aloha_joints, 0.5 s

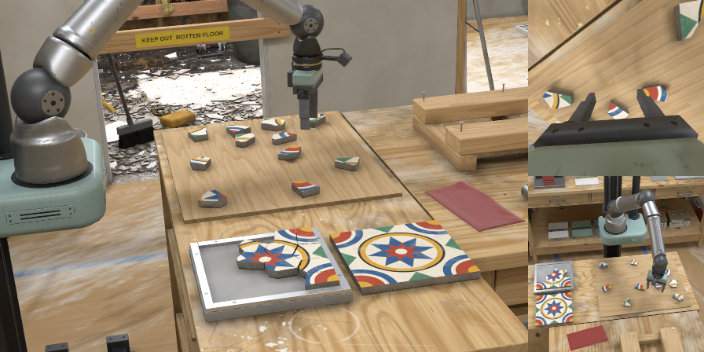R joints -28 44 -21 84 18 55 28, 615 151 71, -1 0 -100, -43 -90 0, 75. Torso joints 537. Base. Camera 200 -1729 723, 15 91 -38, 98 -18 -5
[-0.493, 0.776, -0.363, 1.470, 0.308, 0.959, 0.490, 0.69, 0.537, 0.000, 0.000, 0.000]

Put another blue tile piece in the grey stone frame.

[-0.573, 0.971, -0.319, 1.093, 0.294, 1.122, 0.512, 0.69, 0.537, 0.000, 0.000, 0.000]
